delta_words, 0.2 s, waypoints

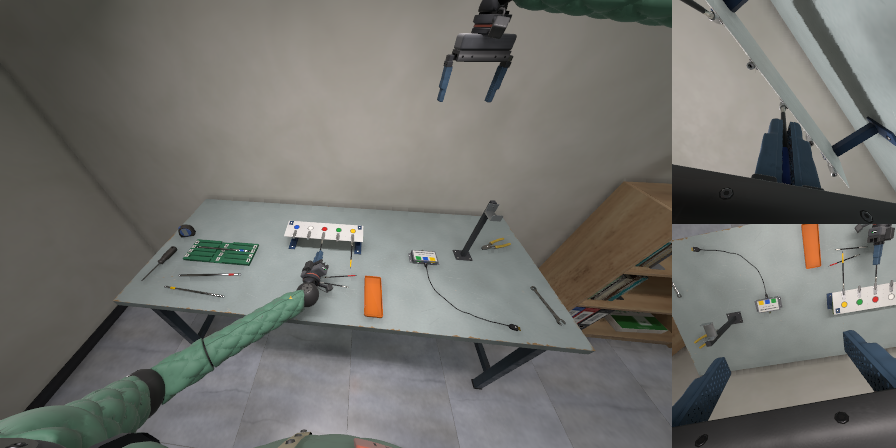R 328 139 639, 0 100 0, -100 0 4, 110. L -74 761 648, 16 6 98, -76 65 8, 5. Camera 880, 0 67 74, 100 0 0

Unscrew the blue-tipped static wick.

R away 1 tipaway 0 L right 1 down 1 tipnear 3 tipright 20 open 11
